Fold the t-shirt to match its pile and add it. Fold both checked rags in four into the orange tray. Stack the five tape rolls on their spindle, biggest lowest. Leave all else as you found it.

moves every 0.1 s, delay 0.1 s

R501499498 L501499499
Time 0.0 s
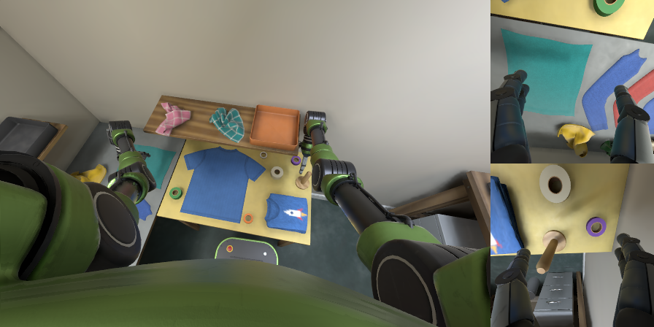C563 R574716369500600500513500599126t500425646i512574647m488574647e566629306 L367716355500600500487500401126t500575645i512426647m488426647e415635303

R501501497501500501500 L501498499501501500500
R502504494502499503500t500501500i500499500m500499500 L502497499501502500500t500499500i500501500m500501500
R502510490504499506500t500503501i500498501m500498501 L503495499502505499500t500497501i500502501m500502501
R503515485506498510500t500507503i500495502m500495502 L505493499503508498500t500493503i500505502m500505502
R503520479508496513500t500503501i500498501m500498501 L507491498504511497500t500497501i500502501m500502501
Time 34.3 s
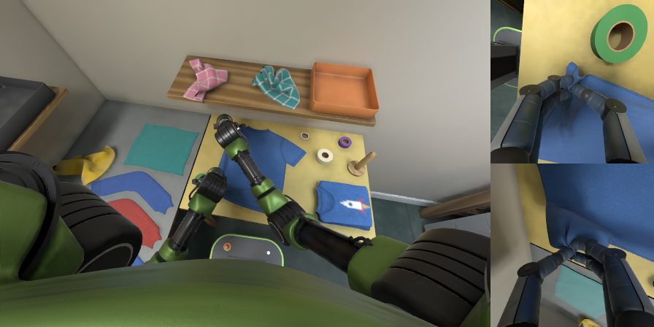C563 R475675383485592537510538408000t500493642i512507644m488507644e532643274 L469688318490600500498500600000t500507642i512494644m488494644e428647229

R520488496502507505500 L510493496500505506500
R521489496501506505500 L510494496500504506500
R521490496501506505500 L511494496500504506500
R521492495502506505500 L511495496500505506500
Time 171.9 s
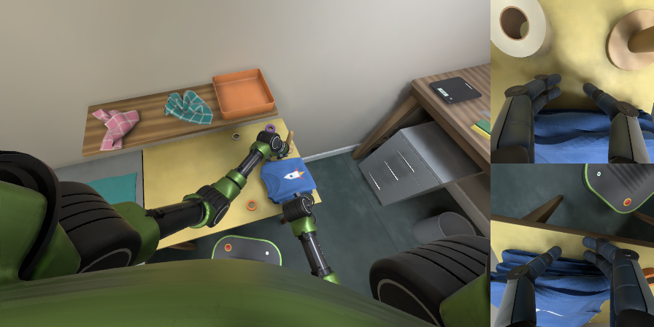C563 R553707304495599516415503448031t500475645i512523646m488524646e563643203 L535707366494598516599504510032t500525645i512476646m488476646e470640286

R498498502503500501500 L501498494497500499500
R498497503503500501500 L502497492496500499500
R498496504504500501500 L502496491496500499500
R498495505504500501500 L502495491495500498500
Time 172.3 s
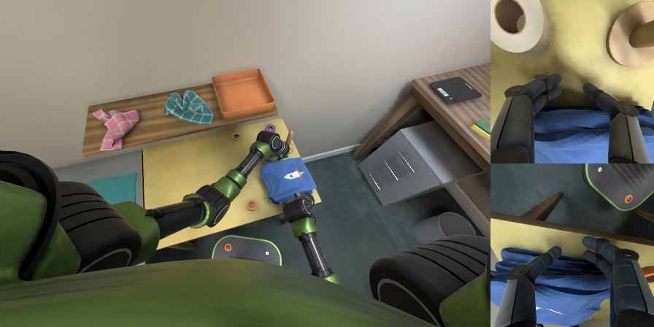C563 R553707305493598519414504448031t500475645i512523646m488524646e563643202 L536706364495599513599504510032t500525645i512476646m488476646e470640286

R497494505504500501500 L502494490495500498500
R497493505 L502493491495500498500
R496492505 L501492492495500498500
R496490505 L500492493495500498500
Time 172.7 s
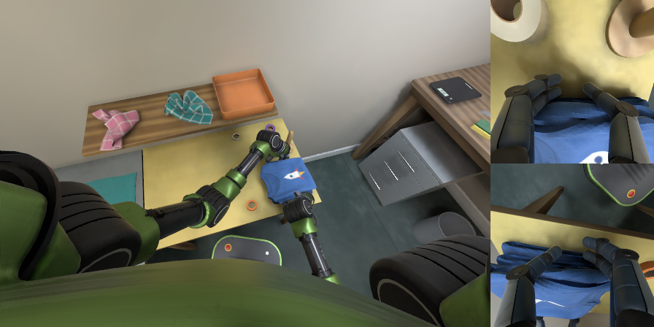C563 R552705307492597522414505449031t500475645i512523646m488524646e563643203 L537705361497600508599502510032t500525645i512476646m488476646e470640286

R496490505 L500491494495500498500
R496490505 L500491494495500498500
R495491505 L500491494496500499500
R495491506 L499491493497500499500
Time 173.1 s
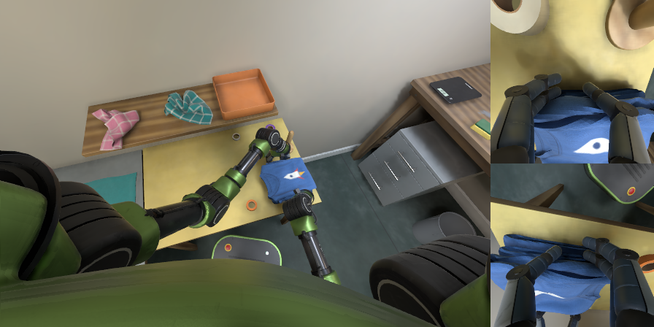C563 R551702309492597522414505449031t500475645i512523646m488524646e563643204 L537702360499600502600501510032t500525645i512476646m488476646e469640287

R494491506 L499492492
R493491508 L499492489m500502500
R492491508m500498500 L499493488t500498500i500502500
R492492509m500496500 L499494487t500495498i500504499m500506498
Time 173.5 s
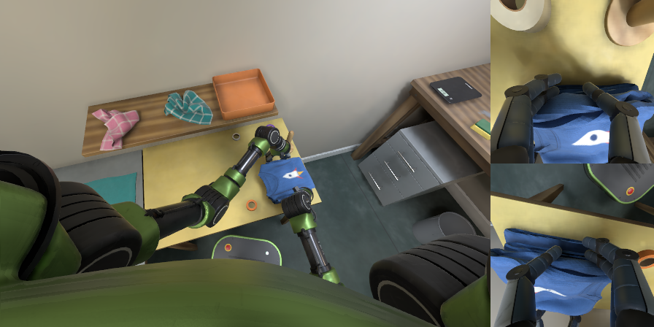C563 R550700310493597521415505448033t500475645i512523646m488528647e563644206 L536699358500600502600500509034t500525645i512476646m488471647e468641285

R493493509 L500496488t500492498i500506499m500509498
R494494509m500492499 L500497488
R495495508 Lt500497499
Rm500490498 Lt500500501i500501500m500507499
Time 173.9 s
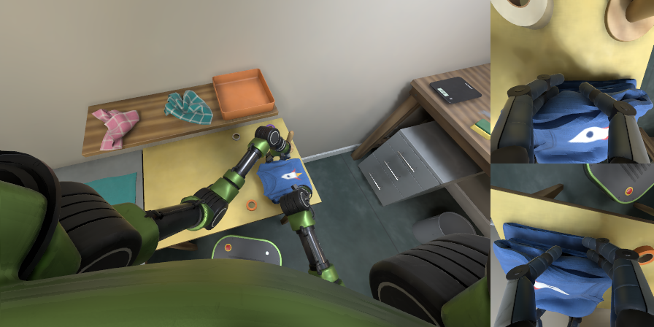C563 R549698311493598521415505447034t500475645i512523646m488529648e563645208 L536698357500600502600500509024t500518643i512481646m488473647e468641284

R496498505m500489498
Rm500498499 L499499498499499500500t500502501i500499500
Rm500502500 Lt500501501i500499501
hold
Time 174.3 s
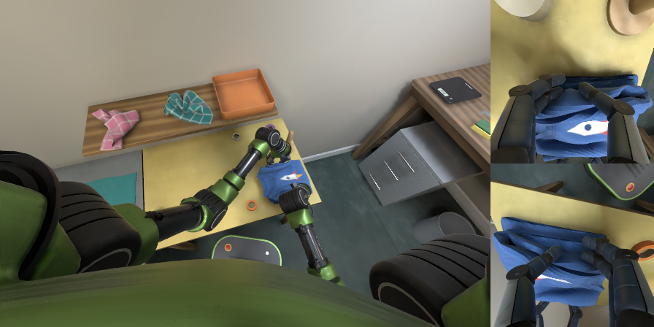C563 R548698313492597522415505448029t500475645i512523646m488520646e563645209 L537698355500600500600500509021t500519644i512481646m488479646e468642284

Lt500501501
Rm500502500
hold
R502499500 L501499500
R504499501 L503499500
R506499502501500500500 L504500501
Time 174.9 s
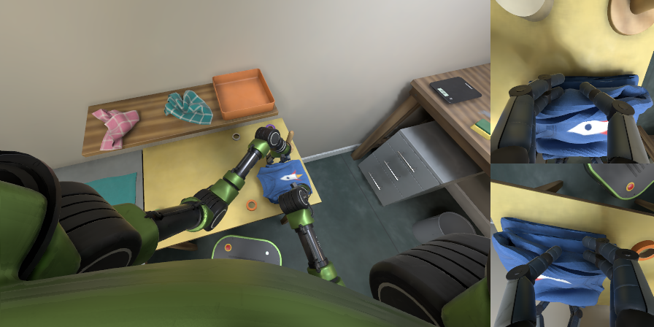C563 R548698313492597522414505449031t500475645i512523646m488524646e563645209 L537698355499600500600501510023t500520645i512480646m488479646e468641284

R506500502 L505500501
R507500502 L505500502
R507500502 L505499501500500499500
R507500502 L505499501
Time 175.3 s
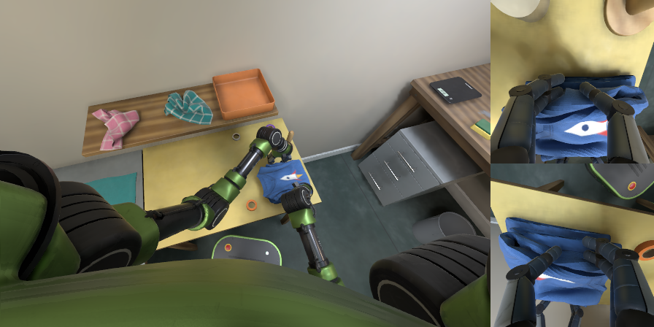C563 R550698314492597523414505449031t500475645i512523646m488524646e562645208 L538698356499600500600501510023t500520645i512480646m488479646e469641285

R507499502 L504500501
L503500501
hold
hold
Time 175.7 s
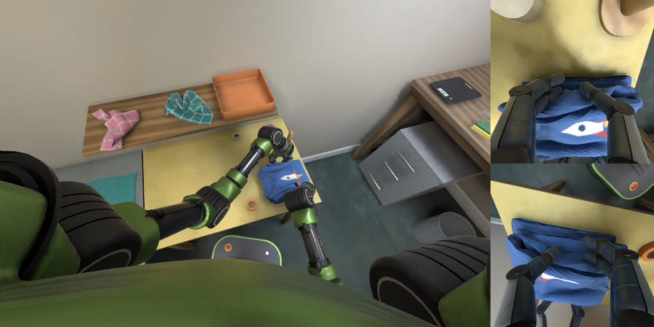C563 R552698314492597523414505449031t500475645i512523646m488524646e561645208 L540698356500600500600500510023t500520645i512480646m488479646e470640286

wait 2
R500500498 L499499500501500500500
R500501497 L499499502502500500500
R501501494 L498500504503500501500
R502501492 L497500506504500501500
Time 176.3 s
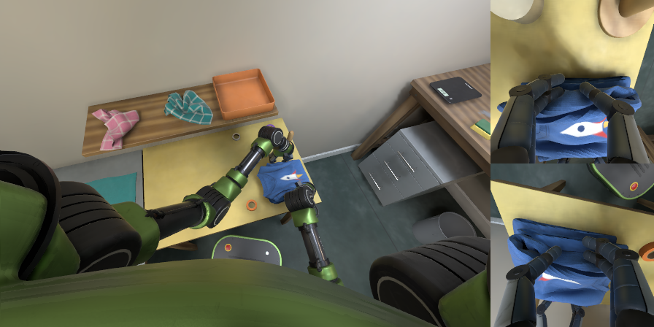C563 R553698314492597523414505449031t500475645i512523646m488524646e561645208 L540698357500600501600500510023t500520645i512480646m488479646e470640286

R503500489 L496500508505500502500
R504500488 L496500510506500502500
R504500487499500499500 L496500510507500502500t500505500i500496500m500497501
R503499486 L496499511507500502500
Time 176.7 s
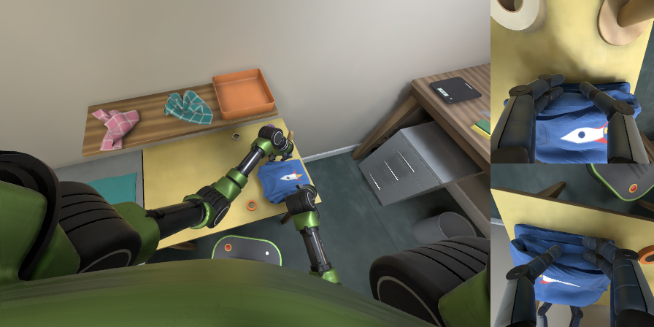C563 R554698311492597523414505449031t500475645i512523646m488524646e561644204 L539698360498600507600501510024t500521645i512480646m488479646e470640286

R503499486498500499500 L495499510508500503500
R503498486497500499500 L495498510508500503500
R504498486497500499500 L495498510508500503500m500499500
R504497486497500499500 L496498510507500502500
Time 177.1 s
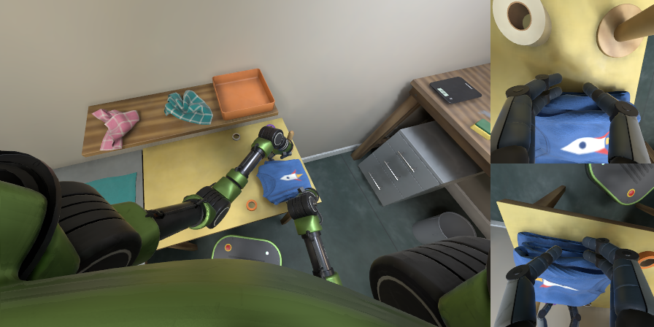C563 R555698307493598521414505448031t500475645i512523646m488524646e562642201 L538698363495599515599503510031t500525645i512476647m488477647e470640285

R503497487497500499500 L496498508506500502500
R502497489 L497498507505500501500
R502498492498500499500 L497498505504500501500
R501498494 L498498504
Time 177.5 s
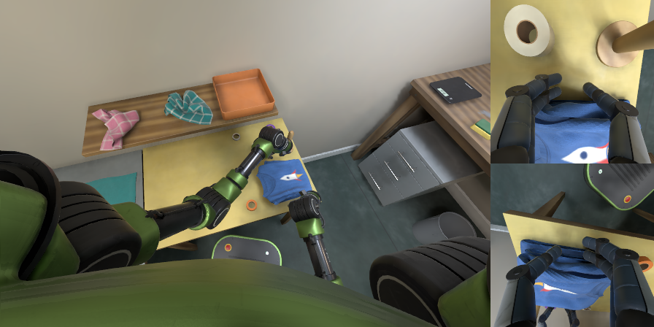C563 R556697303494598518415504448031t500475645i512523646m488524646e562641199 L537698367493598521599505510031t500525645i512476647m488476647e470641285

L498499502
R500499497
hold
hold
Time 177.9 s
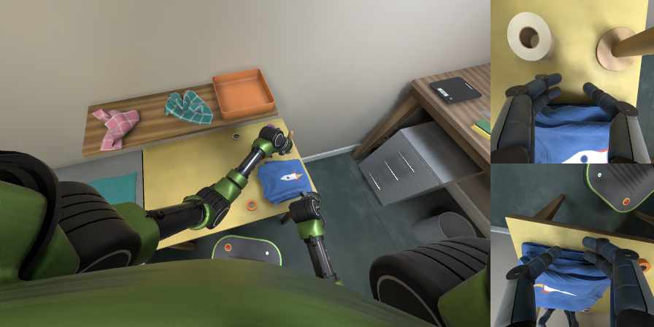C563 R557697302495598517415504448031t500475645i512523646m488524646e562641199 L536698368493597522599505510031t500525645i512476647m488476647e470641285

hold
R502497500500501500500 L501497500501500501500
R505494502499501501500t500499500i500501500 L504493500t500501500i500499500m500499500
R511489504498502502500 L508488501
R516486505497503503500t500498500i500502500m500502500 L512484501500500502500i500498500m500498500
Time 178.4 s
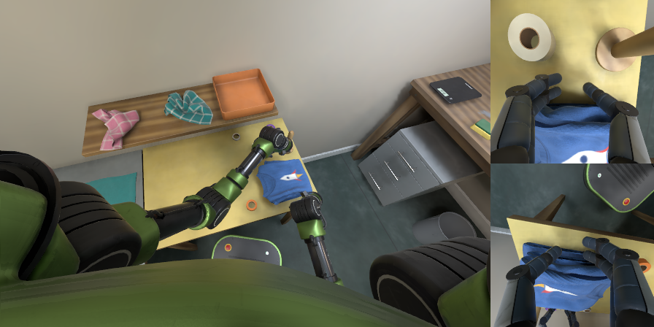C563 R558696302494598516414503449032t500475645i512524646m488524646e560641199 L537697368492597523599506510032t500525645i512476647m488476647e471640285

R521482507497504504500 L517479501500500502500t500501500
R525479509496506505500t500498500i500503500m500503500 L523477499500500503500t500502500i500498500m500498500
R527480512495507507500i500502500 L528479496499500504500
R527484513494508507500t500498500i500502500 L532483493497500504500t500502500i500498500m500498500
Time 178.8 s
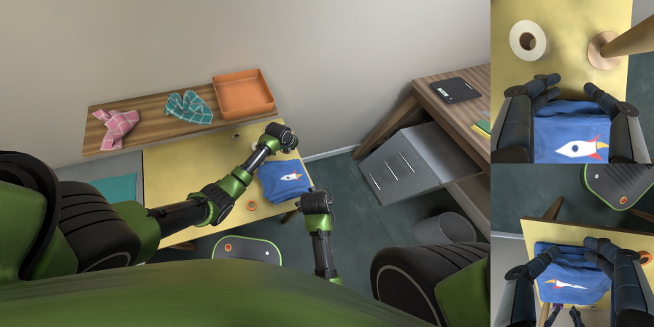C563 R565691305490599513412497453036t500473645i512526646m488526646e553644204 L543690368490597523599508510036t500527646i512474647m488474647e476637288

R522489518494508507500 L533490488494500504500
R516494523494507507500t500498500i500502500m500501500 L533495483491500503500t500502500i500498500
R510496529494507506500t500499500i500501500 L531498478489500503500t500501500
R505498532495507506500t500499500i500502500m500502500 L529499476488500503500t500502500m500498500
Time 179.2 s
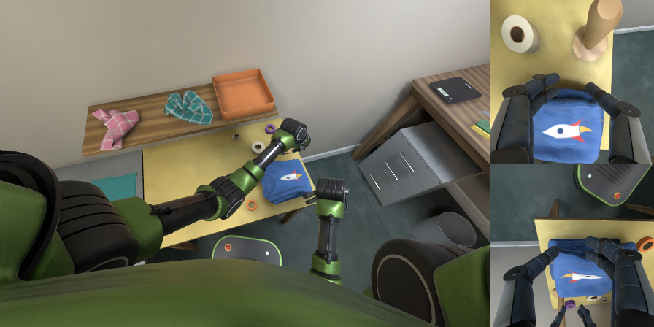C563 R571688311482598508409487461039t500471645i512528646m488527646e550648218 L553688364485598516599513510039t500529646i512472647m488473647e484631292

R501499533495507505500t500499500i500501500 L526500475486499503500t500501500i500499500
R498502531495507505500 L523502476484499503500
R497508524496505504500 L517508480484498502500
R496515517 L510514485486498502500
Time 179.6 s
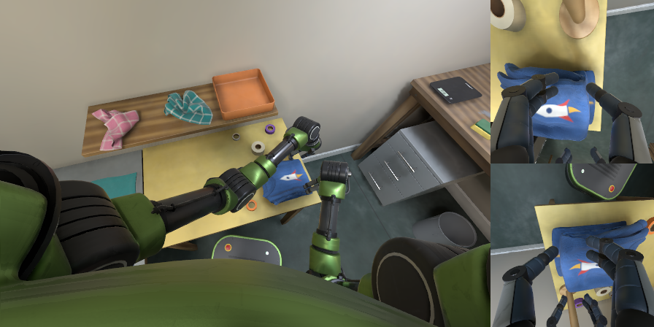C563 R572688321477597504407479470041t500470645i512529646m488529646e553650232 L562688356481598501598518508041t500530646i512471647m488471647e492624296

R497517509 L504516491490498501500
R497514504 L501513495493499500500
R498508501 L499508497
hold
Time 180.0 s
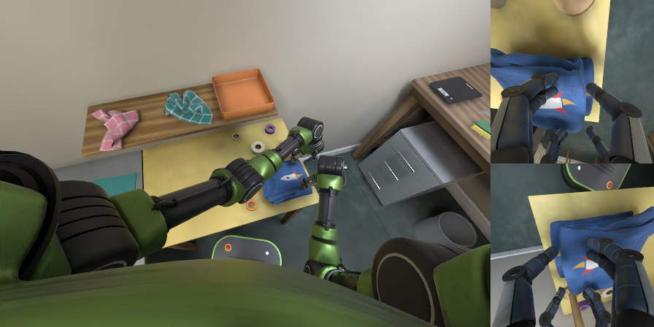C563 R571693324475597502407477471041t500470645i512529646m488529646e553650234 L564693353480597489598521507042t500530646i512471647m488471647e495619300

R499501499
hold
hold
R499501499 L499500499
R499502499 L499502499
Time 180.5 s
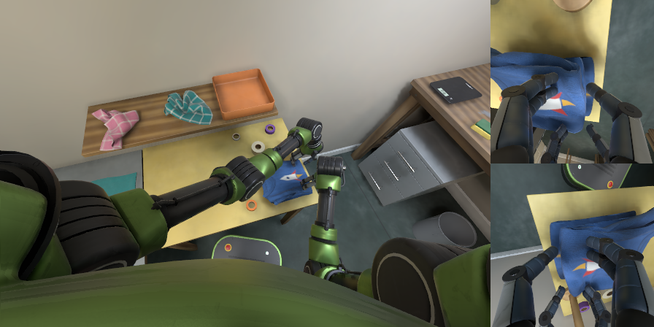C563 R571694324475597503407477471041t500470645i512529646m488529646e553650234 L564694353480597488598521507042t500530646i512471647m488471647e495619300

R498504499 L499504499
R498505499 L499505498
R498507498 L499507498
R498508498 L499508497
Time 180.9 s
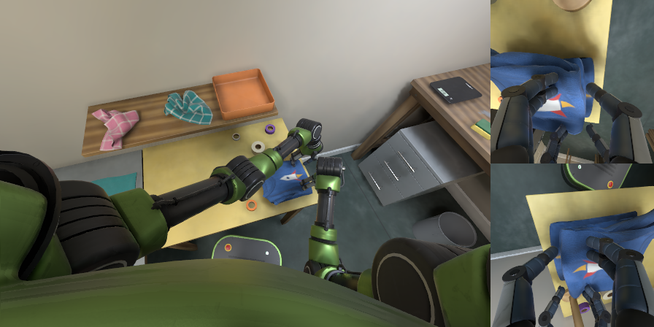C563 R571695324475597503407477471041t500470645i512529646m488529646e553650233 L564695353480597488598521507042t500530646i512471647m488471647e496618300

R498509497 L498509497
R498508498 L499508497
R498507498 L498506497
Rt500502500i500498500m500498500 L499504498t500499500i500501500m500501500
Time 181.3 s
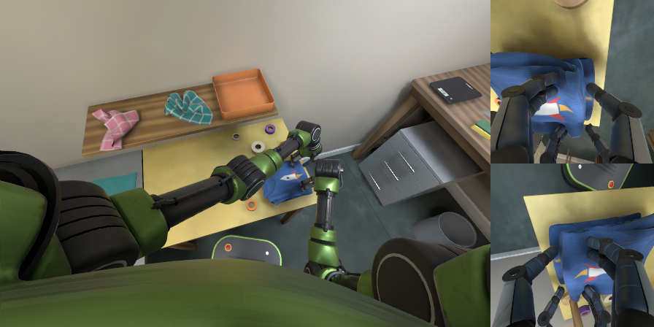C563 R571698324475597503407477471041t500470645i512529646m488529646e553650233 L564698352480597488598521507042t500530646i512471647m488471647e496618300

R497502498t500504499i500497500 L498503498t500496499i500503499m500504499
Rt500503500 L497502498t500497500i500503500
R497500498t500504499i500497500m500497500 L496501498t500495499i500504500m500505499
R497500499t500510497i500492498m500492498 L495501498t500490497i500509499m500509498
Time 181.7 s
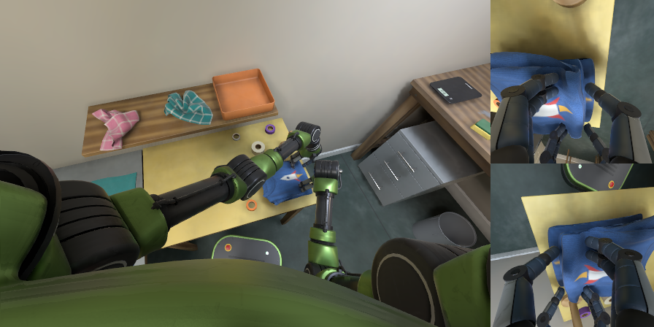C563 R570699324475597503407477471036t500473645i512526646m488527646e553650232 L564699352480597489598521507036t500527645i512473646m488473646e496618301

R496500499t500503500i500496500m500496500 L495501498t500497500i500504500m500504500
R496499499t500506499i500495499m500495499 Lt500497501i500504501m500504501
R496499498t500512496i500489497m500490497 L496501498i500503501m500502501
Rt500521492i500483495m500484495 L496501498t500497501i500504501m500504501
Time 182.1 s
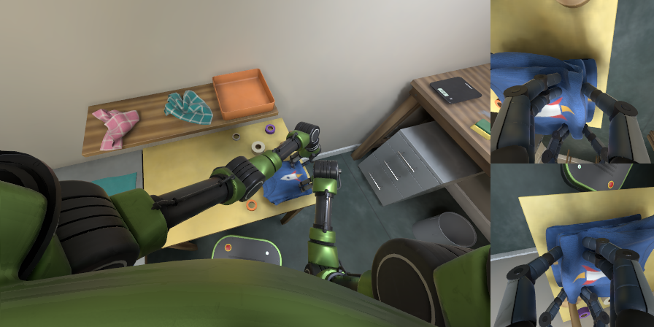C563 R569699323475597503407477471026t500479644i512522646m488522645e553650232 L563699352480597489598521507028t500522645i512476646m488478646e496619300

R497500498i500484495 L495501498i500504500
R497499499t500513495i500487496m500489497 L495501498t500496500i500505500m500505500
R497499499i500488497m500490498 L495501498i500505500
R497499499t500510497 L495501498t500496500m500505499
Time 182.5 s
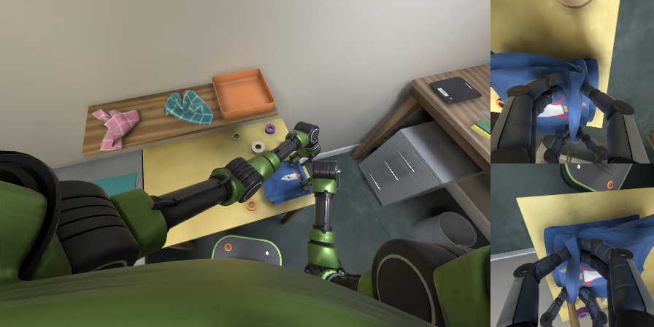C563 R569699323475597503407477471004t500492640i512513643m488513643e553650232 L562698352480597489598521507021t500519646i512479646m488482647e494620299

R497499499t500511496m500489497 Li500504500m500504500
R496499499t500512495i500488496m500489496 L495502498t500495500i500505500m500505500
R496499498t500513494i500487495m500488495 L495501498
R496499498 L495501498t500495499i500505500m500506499
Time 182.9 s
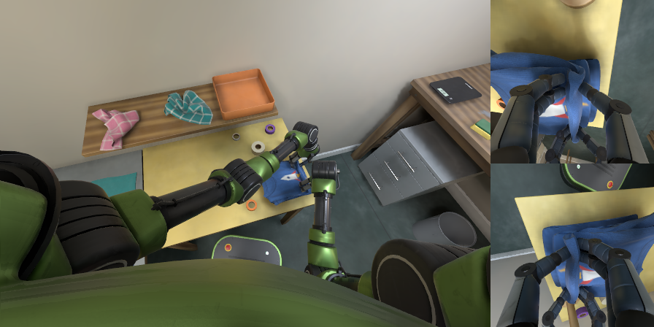C563 R568698323475597503407477471003t500491641i512512644m488512644e553650231 L561698352480597489598521507015t500516646i512482647m488485647e493621299

R496499498i500487495 L495501498i500505500
L495502498t500494500i500505500m500506500
R496500499 L495502498i500505500m500506500
R496500499 L495502498t500495500i500506500m500506500
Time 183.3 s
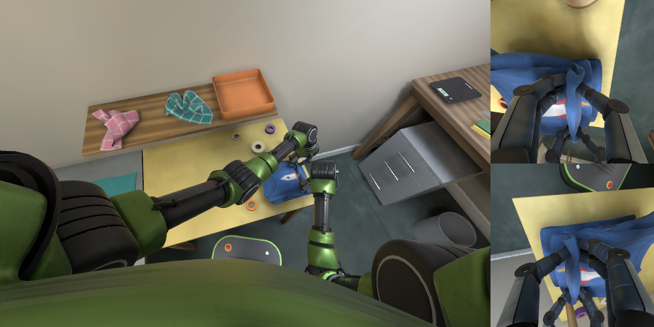C563 R567698323475597503407477471003t500491641i512512645m488512644e553650231 L560698352480597489598521507008t500512646i512485647m488488647e493622299

Lt500499500m500508499
Lt500499499i500506499m500509498
Lt500495498i500503499m500505498
Lt500485494i500510496m500511495
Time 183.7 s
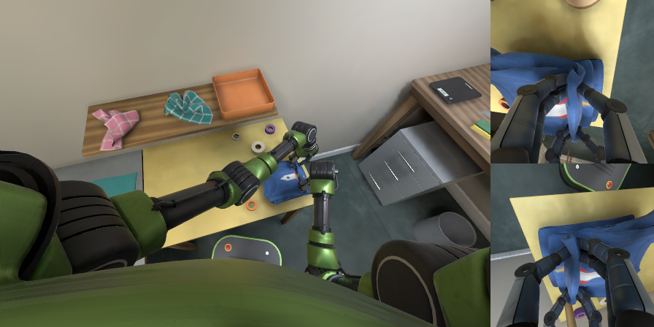C563 R566698323475597503407477471003t500491641i512512645m488512644e553650231 L560698352480597489598521507007t500513646i512488647m488491648e492623298

Lt500477489i500516493m500517491
Lt500474486i500519491m500521489
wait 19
R499495499501499499500 L497498499
R498490499501499498500 L497492499500499498500
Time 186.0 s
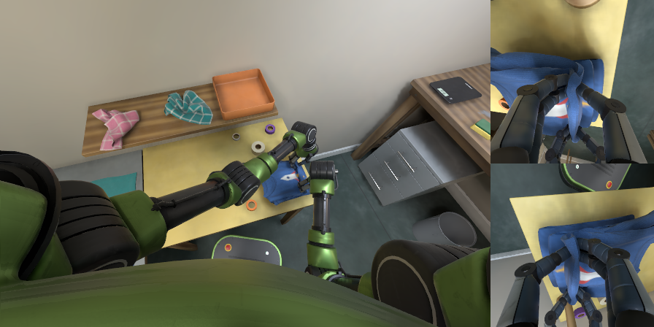C563 R566698323475597503407477471003t500491641i512512645m488512644e553650231 L560698352480597488598521507003t500510645i512489646m488491647e492623298

R496482498501499497500 L494484498501499497500
R493474498501500496500 L492476497501499496500
R489467497501499495500t500514494i500487495 L488467496501499495500
R486461496502499494500 L485461495501499494500
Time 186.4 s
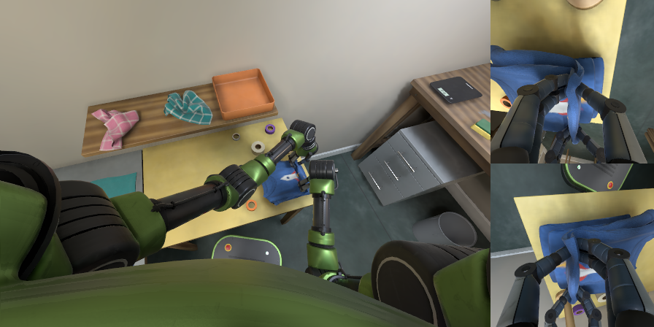C563 R565692322479598504407481470003t500491641i512512645m488512644e553650230 L558693351483598489598517508003t500510645i512489646m488491647e488627295

R483459495503496492500m500488496 L481459494502496492500
R481460494503493490500m500487495 L477460492503493490500
R479462494503491489500i500486494 L473462491504491489500
R477464493504491489500t500515493 L470463490504491490500
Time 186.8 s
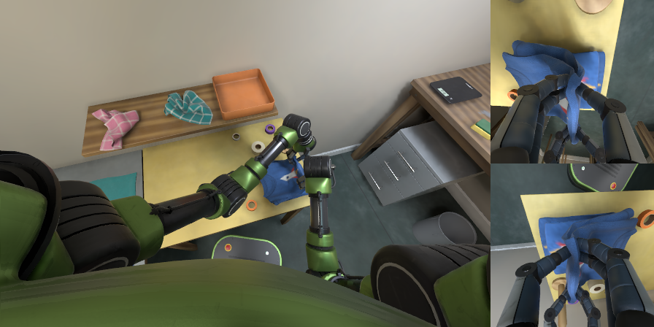C563 R560680321488599506407490465003t500491642i512512645m488512644e554650229 L553680350493599491599508513003t500510645i512489646m488491647e479635289

R476466493504491490500 L468465490504491490500
R475468493504492491500 L466467490503492491500
R474470493503492491500i500486494m500487495 L465469489503492491500
R474471493503492490500 L464471489503492491500
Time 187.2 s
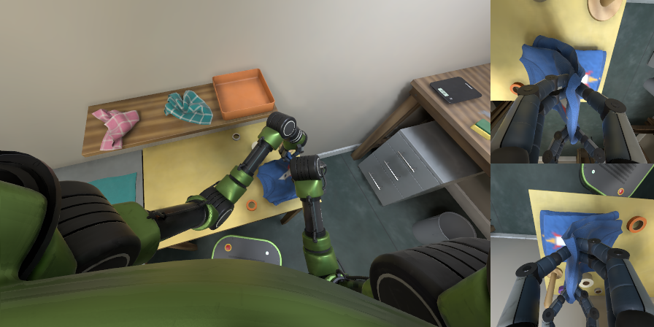C563 R553669319498600510410503456003t500491642i512512645m488512644e556650230 L543669347505600495597496523002t500510645i512490646m488491647e469642282

R475475494505491489500 L464476489505490490500
R477479495507489489500 L466480489506489489500
R479484495508488488500 L469484489508488488500
R481486495510487488500 L471486489510488487500
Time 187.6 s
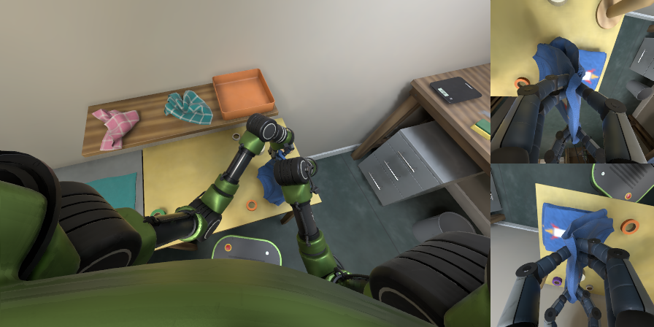C563 R546661318509598516416516448003t500491642i512511645m488511645e558650230 L532661344517599502593483533002t500510645i512490645m488492647e459647272

R482488496511487487500 L473488490511487487500i500516493
R482489498511487487500i500486494 L473489490511487487500
R482490499511487487500 L473490491511487487500
R482491500511487487500 L472491490512487487500
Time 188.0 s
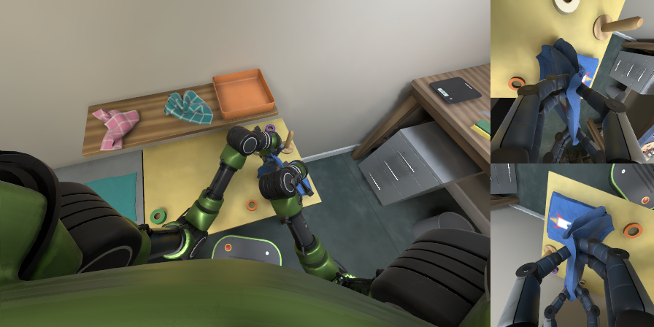C563 R541657317520594529428534439003t500491642i512511645m488511645e562649228 L524657341530594517584466542002t500510645i512490645m488492647e449650258

R483492500512486488500 L472491490512486487500
R483493500512486487500i500486494 L472492490512486487500
R483493500512486487500t500516492 L472493490512486487500
R483494500511487487500 L472494490511487488500
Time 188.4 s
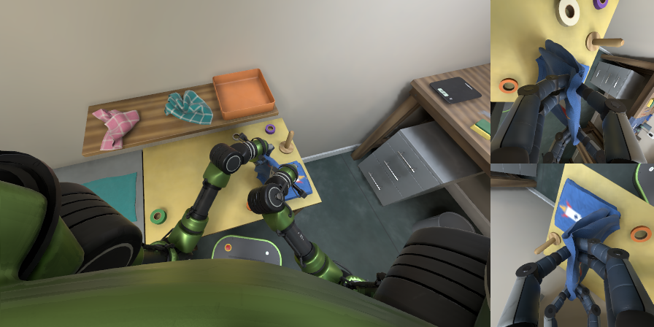C563 R535654318528584546446554435003t500491642i512511645m488511645e567648226 L514654339540584536569447549002t500510645i512491645m488492647e438649242

R484496501510488489500 L473495490510488489500
R486497501509489490500 L476496491509489490500
R489498501507491492500 L481498493508491492500
R493499500505494494500 L487499495506494494500
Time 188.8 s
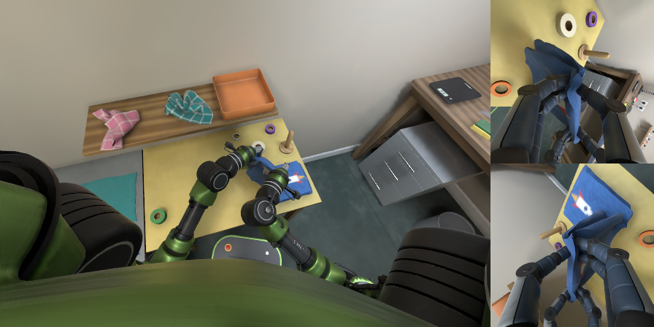C563 R530653319531576557460565435002t500491642i512511645m488511645e571648225 L507653337544576548557435551002t500510645i512491645m488492647e431646228

R496499500 L492500497
R498499500502498499500 L496500498502498498500
hold
hold
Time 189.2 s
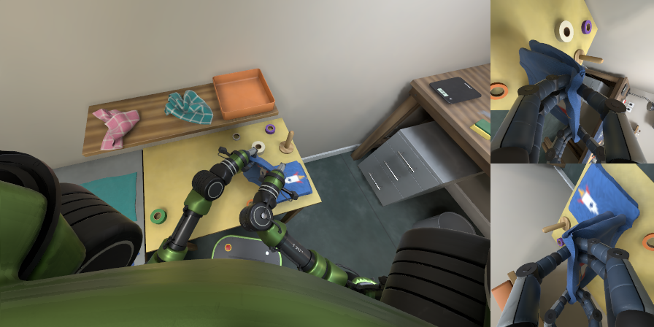C563 R529653320532573561465568436002t500491642i512511645m488511645e572648225 L505653336545572553552431550001t500510645i512491645m488492647e429644225

R500500499 L500499500
hold
hold
hold
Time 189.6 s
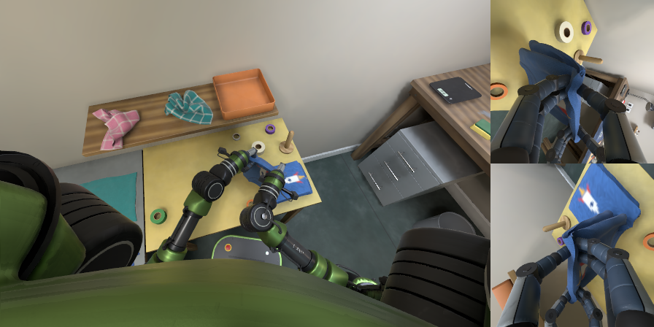C563 R529653319531573561465569436002t500491642i512511645m488511645e572647225 L505653336545572553552431550001t500510645i512491645m488492647e429645225

R501500500 L501500500
hold
hold
hold
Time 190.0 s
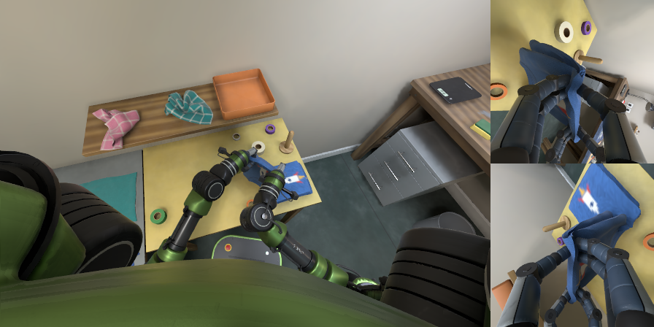C563 R529653320531573561465569436002t500491642i512511645m488511645e572647225 L505653336545572553552431550001t500510645i512491645m488492647e429645225

L501499499
hold
hold
B500500502
B500500510
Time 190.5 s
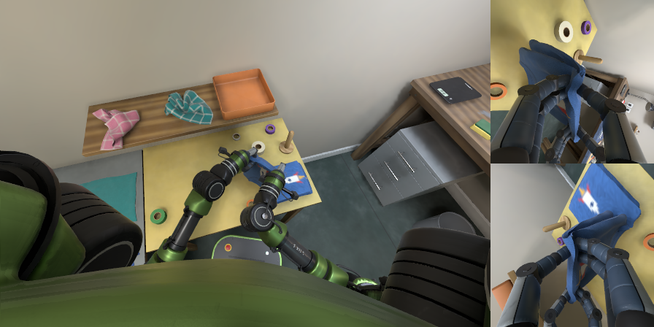C563 R529653320531573561465569436002t500491642i512511645m488511645e572647225 L505653336545572553552431550001t500510645i512491645m488492647e429645225

B500500524
B500500539
B500500552
B500500563
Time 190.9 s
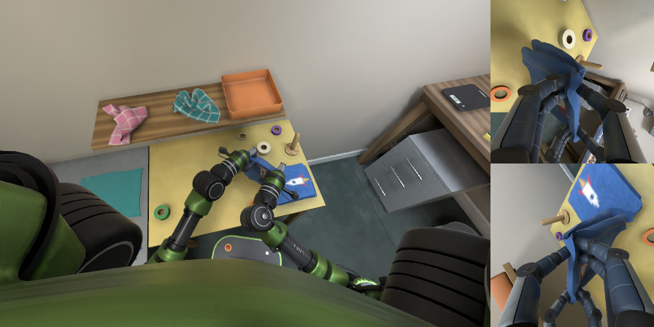C563 R526653321529573562468569435002t500491642i512511645m488511645e572647229 L501653336543572555550431552001t500510645i512491645m488492647e429645221

B501499570
B501499573
B500500573
Rm500487494 B500500570
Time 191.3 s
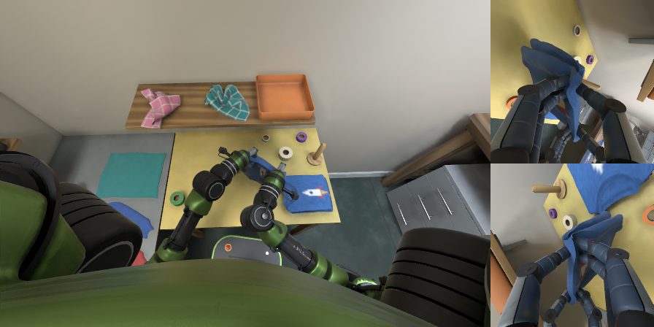C563 R526663318528573562469569434002t500491642i512511645m488511645e573658228 L501663333542572555550431553001t500510645i512491645m488492647e430655217

B500500562
B500500552
B500500539
B500499524
